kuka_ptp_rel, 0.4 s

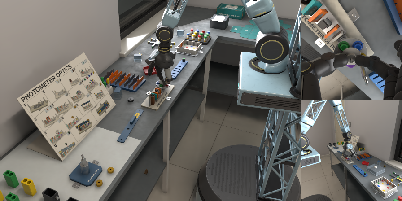R joints 4 28 3 131 -12 19 60, 549 -24 65, 4 -4 -100, 64 -76 6, 12, tips 0 -19 158, 30 95 176, 0 16 160, -30 95 176. Torso joints 494. Base. Camera 255 1297 888, 22 -79 -58, -97 -25 -1

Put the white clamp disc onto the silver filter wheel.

GRIP(14.6)
SET_thumb({thumb_x 0.0, thumb_y -5.5, thumb_z 2.0})
SET_middle({middle_x 0.0, middle_y 8.4, middle_z 3.5})
SET_ring({ring_x 0.0, ring_y 1.8, ring_z -1.0})
